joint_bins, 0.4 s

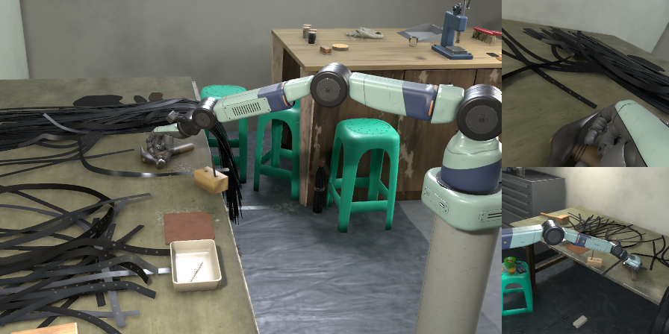R joints 36 87 0 23 -11 20 41, 759 -523 8, 40 2 -92, 45 -88 17, 11, tips 18 27 107, 18 63 108, 6 44 70, -10 40 62, -21 40 56. Camera 1002 1201 767, -28 -87 -41, -96 29 3

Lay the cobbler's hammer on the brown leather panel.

133 91 143 183 130 97 118 0 127 126 130 126 130 131 128 128 125 128 129 125 128 128 126
